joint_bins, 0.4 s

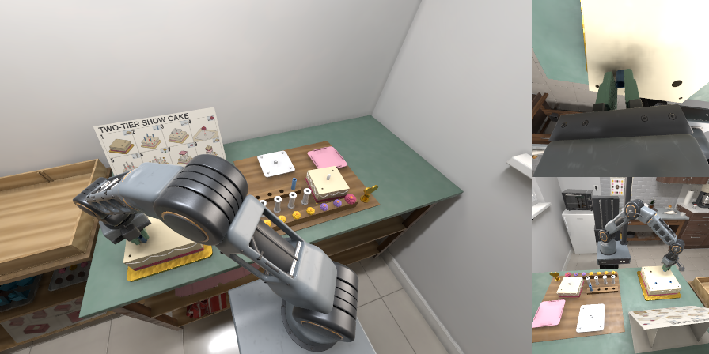R joints -51 37 84 0 59 29, 389 407 117, 0 0 -100, 37 -93 0, 15. Torso joints 457. Base. Camera 14 142 682, 63 -21 -75, -32 -95 0

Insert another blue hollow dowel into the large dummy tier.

128 133 130 128 121 128 27 128 128 128 128
